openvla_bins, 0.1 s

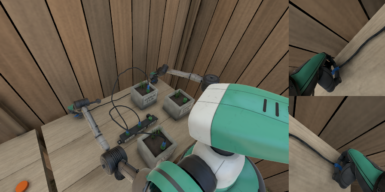R 81 -122 1154, 3 67 74, -56 -60 57, 0, tips 17 36 105, 19 58 107, 7 44 63, -10 41 57, -22 41 51. L -433 135 852, -25 80 55, 62 57 -54, 0, tips 18 -37 104, 18 -60 106, 7 -45 63, -10 -42 56, -22 -42 51. Base. Camera 722, 5 -71 -70

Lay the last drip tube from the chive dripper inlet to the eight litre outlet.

128 124 124 128 128 128 0 128 128 128 128 128 128 128 128 128 127 129 127 128 128 128 128 124 125 128 128 128 0 128 130 129 128 126 129 128 128 128 128 128 128 128 128 128 128 128 128
